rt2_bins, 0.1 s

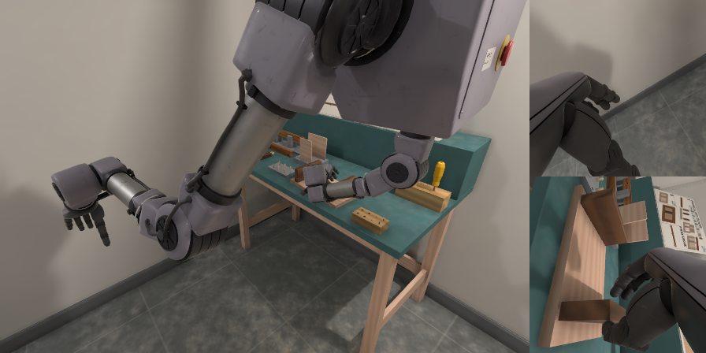R 367 -381 92, -30 -62 -72, 78 -59 19, 36, tips 14 24 123, 23 72 125, 5 79 125, -13 77 122, -35 78 110. L 592 425 209, 0 0 -100, -100 0 0, 96, tips 15 12 123, 26 -105 124, 5 -106 125, -16 -106 122, -40 -102 103. Base. Camera -154 489 669, 65 -60 -47, -70 -72 -4

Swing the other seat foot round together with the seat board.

0 129 131 126 123 135 139 139 128 128 128 128 128 128 128 128 128 128 128 128 128 128 128 128 128 128 128 128 128 0 128 128 128 128 128 128 128 128 128 128 128 128 128 128 128 128 128 128
